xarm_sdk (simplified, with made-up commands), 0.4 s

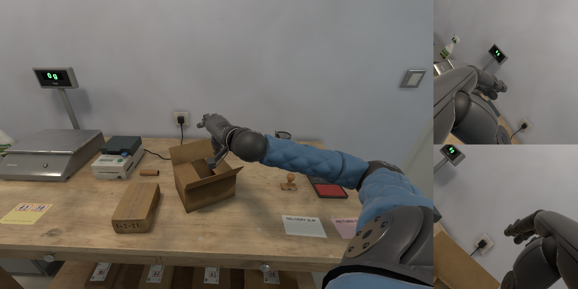R 526 -416 259, 59 -27 -76, 76 -13 64, 96, tips 16 -14 121, 29 107 123, 6 108 125, -18 107 121. L 468 54 484, 21 -96 -15, -98 -22 -1, 96, tips 17 13 122, 29 -106 124, 6 -107 125, -18 -107 121. Camera 110 -62 558, 64 -59 -50, -68 -74 0
right.set_servo_cartesian([526.2, -415.6, 259.3, 139.8, 7.6, 74.2])
right.set_gripper_position(850)
right.move_thumb(16.5, -14.1, 121.4)
right.move_index(29.1, 106.8, 123.2)
right.move_middle(5.6, 107.6, 125.0)
right.move_ring(-18.0, 106.9, 120.7)
left.set_servo_cartesian([468.4, 54.2, 484.4, -178.0, -81.2, -79.5])
left.set_gripper_position(850)
left.move_thumb(16.8, 12.6, 122.0)
left.move_index(29.1, -105.9, 123.5)
left.move_middle(5.6, -106.9, 124.6)
left.move_ring(-18.0, -107.0, 121.0)

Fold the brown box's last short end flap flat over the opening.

right.set_servo_cartesian([504.6, -433.6, 288.7, 135.0, 8.6, 73.4])
right.move_thumb(16.6, -13.5, 121.6)
right.move_index(29.1, 106.2, 123.5)
right.move_middle(5.6, 107.3, 125.6)
right.move_ring(-18.4, 107.1, 120.7)
left.set_servo_cartesian([468.8, 54.3, 484.5, -177.8, -81.2, -79.7])
